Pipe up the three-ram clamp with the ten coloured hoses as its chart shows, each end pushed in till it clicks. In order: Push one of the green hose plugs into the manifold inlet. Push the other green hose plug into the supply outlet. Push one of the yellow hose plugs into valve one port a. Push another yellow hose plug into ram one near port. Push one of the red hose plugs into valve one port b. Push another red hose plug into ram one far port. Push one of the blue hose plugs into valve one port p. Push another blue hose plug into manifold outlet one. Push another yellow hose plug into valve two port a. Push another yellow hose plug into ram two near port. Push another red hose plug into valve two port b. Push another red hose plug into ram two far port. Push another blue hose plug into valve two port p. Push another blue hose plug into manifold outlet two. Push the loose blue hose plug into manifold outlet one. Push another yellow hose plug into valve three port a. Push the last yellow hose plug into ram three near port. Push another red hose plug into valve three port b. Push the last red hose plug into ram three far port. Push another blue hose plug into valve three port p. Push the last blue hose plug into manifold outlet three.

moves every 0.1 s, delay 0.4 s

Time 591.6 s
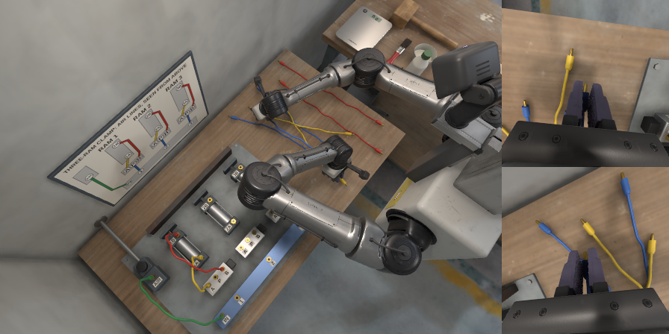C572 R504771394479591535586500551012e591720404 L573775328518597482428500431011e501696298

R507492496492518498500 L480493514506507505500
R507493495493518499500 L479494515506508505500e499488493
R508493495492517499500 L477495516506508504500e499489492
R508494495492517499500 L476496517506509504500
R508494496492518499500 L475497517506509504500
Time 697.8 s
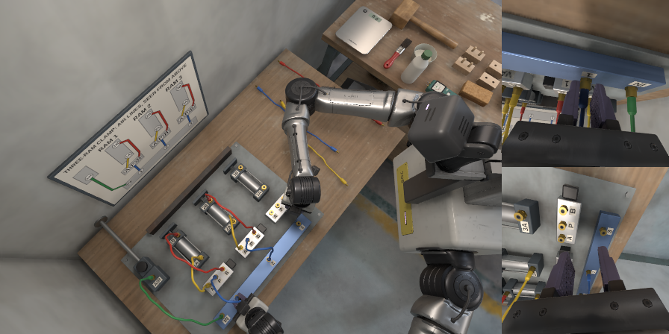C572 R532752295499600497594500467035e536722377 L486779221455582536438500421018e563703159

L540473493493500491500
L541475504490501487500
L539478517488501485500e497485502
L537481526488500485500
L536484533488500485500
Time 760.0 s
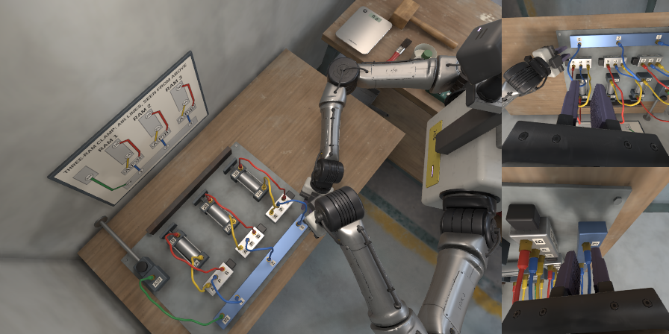C572 R549771301477586454589501455019e572723402 L539699275500600500420500441019e578669205

R535488538515500492500
R534489537515500492500
R530490533514500492500
R519494520509499495500
R508498507
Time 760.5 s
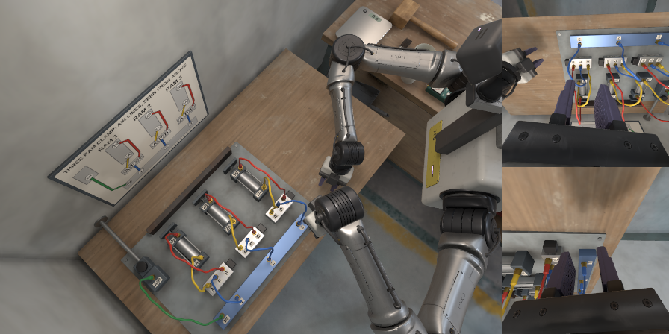C572 R568763322489597479589501455047e573710412 L539699275500600500420500441043e578669205

R501500501501500499500
R500500500
hold
hold
hold
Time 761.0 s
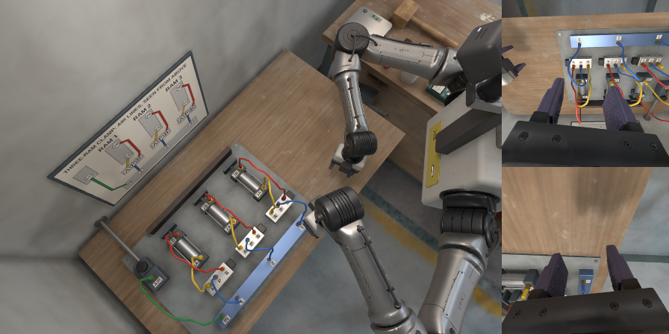C572 R575761330494599489590500456056e574705416 L539699275500600500420500441056e578669205

hold
hold
hold
hold
hold
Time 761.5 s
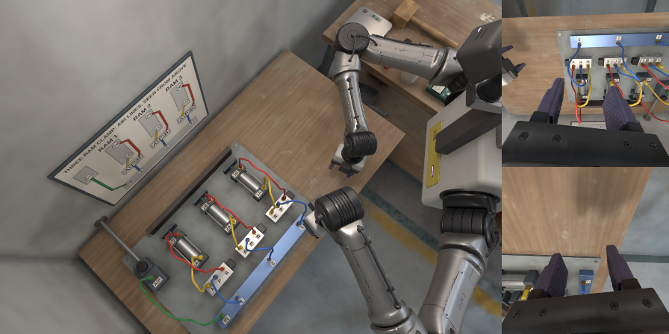C572 R575761330495599490590500456056e574705415 L539699275500600500420500441056e578669205

hold
hold
hold
hold
hold
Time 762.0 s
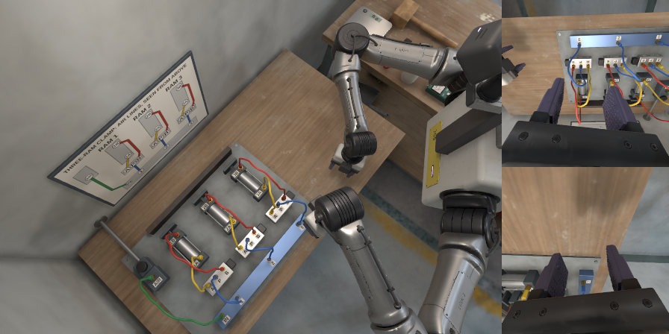C572 R575761330495599490590500456056e574705415 L539699275500600500420500441056e578669205

done
